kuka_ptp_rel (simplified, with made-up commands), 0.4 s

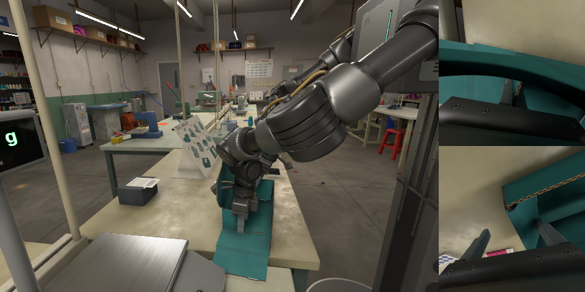R joints 54 13 -98 91 -63 -54 -12, 453 -67 51, 36 2 -93, 17 98 9, 96. L joints 53 22 -87 73 -64 -31 129, 487 179 15, 6 0 -100, -7 -100 0, 2. Torso joints 917. Base. Camera 418 744 454, 22 -93 -28, -98 -22 -3

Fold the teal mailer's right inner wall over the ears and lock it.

R: PTP_REL {A1 0.91, A2 -1.10, A3 -0.95, A4 -0.54, A5 -1.67, A6 -0.30, A7 -2.19}
R: GRIP(95.6)
L: GRIP(0.0)
